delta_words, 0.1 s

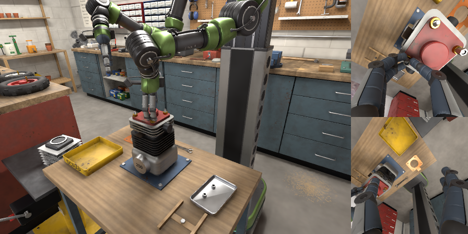R -282 164 834, 0 100 0, -28 0 96, 126, tips 0 -75 146, 12 74 147, -12 74 147. L -90 294 628, -4 100 0, 12 0 99, 5, tips 0 8 146, 12 -14 146, -12 -14 147. Base. Camera 549, -2 44 90, 100 4 0

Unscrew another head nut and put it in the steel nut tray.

R right 0 tipaway 0i500500500m500500500 L left 2 ccw 34 tipright 1 close 5t500490494i500509497m500512496 B500500500
